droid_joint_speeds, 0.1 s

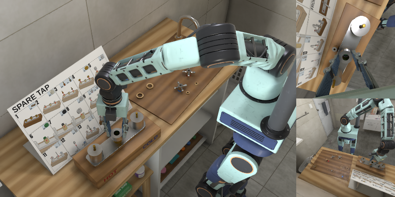R joints -82 51 -48 99 48 52 72, 371 385 129, 0 1 -100, -85 -52 0, 43. Torso joints 444. Base. Camera -144 858 1126, 40 -51 -76, -79 -61 -1

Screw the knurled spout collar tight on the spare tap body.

[-0.16, 0.19, -0.30, 0.01, 0.33, 0.18, 1.94, 0.77, 0.000, 0.000, 0.000, 0.00]
